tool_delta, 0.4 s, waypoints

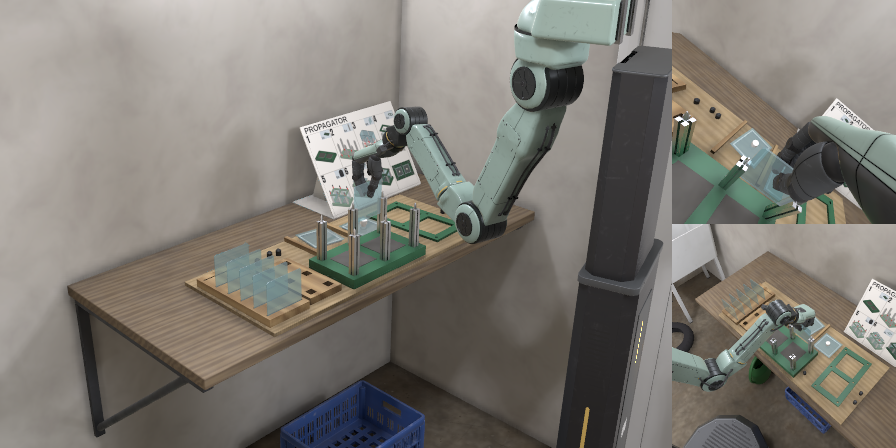R 89 864 2133, -1 100 4, -72 -3 70, 0, tips 19 47 149, 31 64 150, 8 64 150, -13 51 68. Base. Camera 1913, 0 41 91, 100 0 0

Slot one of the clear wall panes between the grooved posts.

R501499547500500500500t501515495i498493497m499492496r500500500
